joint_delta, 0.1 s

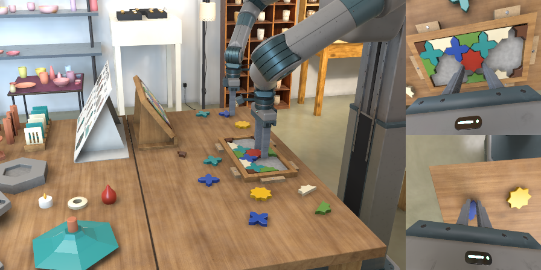R joints 32 72 -85 115 -133 56 69, 331 -431 18, 0 0 -100, 22 98 0, 19. L joints 66 12 -122 110 53 -68 -68, 358 9 29, 0 1 -100, -1 -100 -1, 57. Torso joints 908. Base. Camera 893 1299 683, -22 -89 -40, -97 24 1

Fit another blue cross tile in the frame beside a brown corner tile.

R516517512546512535510481 L526528508544511492505500 B500500500
